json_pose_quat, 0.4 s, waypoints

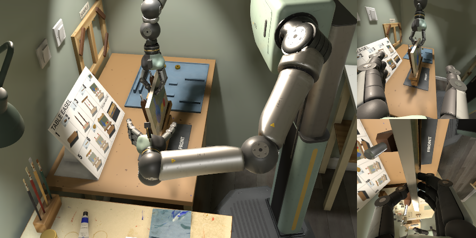R 506 -96 299, 1 31 -95, -97 25 7, 10, tips 0 -20 144, 23 9 146, 0 8 146, -23 7 147. L 535 189 356, -7 -99 -15, -100 7 -1, 126, tips 0 76 145, 23 -74 147, 0 -74 147, -23 -74 147. Base. Camera 540 1180 1249, -7 -75 -66, -99 12 -3
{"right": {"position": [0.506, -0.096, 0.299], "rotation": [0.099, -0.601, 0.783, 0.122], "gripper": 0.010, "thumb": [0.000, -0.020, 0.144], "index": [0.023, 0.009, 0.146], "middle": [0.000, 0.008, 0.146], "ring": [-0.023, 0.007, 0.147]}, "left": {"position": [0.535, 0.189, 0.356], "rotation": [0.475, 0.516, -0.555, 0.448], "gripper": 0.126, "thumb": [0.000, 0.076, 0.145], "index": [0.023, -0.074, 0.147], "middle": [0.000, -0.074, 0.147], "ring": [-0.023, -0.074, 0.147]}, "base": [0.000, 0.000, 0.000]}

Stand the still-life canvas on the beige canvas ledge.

{"right": {"position": [0.508, -0.102, 0.293], "rotation": [0.101, -0.594, 0.784, 0.147], "gripper": 0.000, "thumb": [0.000, 0.006, 0.134], "index": [0.023, -0.011, 0.137], "middle": [0.000, -0.006, 0.139], "ring": [-0.023, -0.009, 0.138]}, "left": {"rotation": [0.475, 0.516, -0.555, 0.447]}}
